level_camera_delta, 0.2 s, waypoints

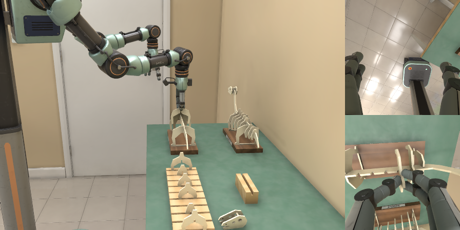R 41 405 1390, 0 99 13, -8 -13 99, 0, tips 0 -9 144, 12 6 146, -12 6 146. L -106 327 1739, 0 100 0, 48 0 -88, 126, tips 0 75 145, 12 -74 147, -12 -74 147. Base. Camera 568, 0 30 95, 100 -1 0

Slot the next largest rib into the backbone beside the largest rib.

R501501498500500500500t500519490i500485493m500486493 L500500500500500500500 B500500500
